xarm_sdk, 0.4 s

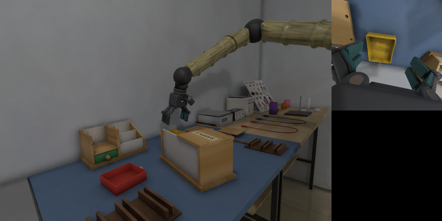R 813 -311 100, 23 -9 -97, 53 85 5, 112. Base. Camera 542 537 306, 35 -92 -16, -94 -34 -5
arm.set_servo_cartesian([813.4, -310.6, 99.6, 177.3, 14.3, 147.6])
arm.set_gripper_position(850)
base.move(0.0, 0.0, 0.0)

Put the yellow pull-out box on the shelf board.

arm.set_servo_cartesian([806.1, -329.1, 79.0, 180.0, 15.6, 157.5])
